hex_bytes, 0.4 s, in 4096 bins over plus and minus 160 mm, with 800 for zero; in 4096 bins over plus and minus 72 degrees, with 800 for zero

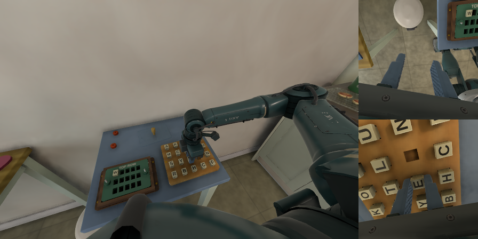R 47 460 282, 0 100 -1, 29 -1 -96, 21. L -411 216 117, -1 100 0, 100 1 -3, 44. Base. Camera 499, 0 65 76, 100 0 0

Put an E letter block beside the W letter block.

79A7F9618800800800DD08008008008008008009A2800800800
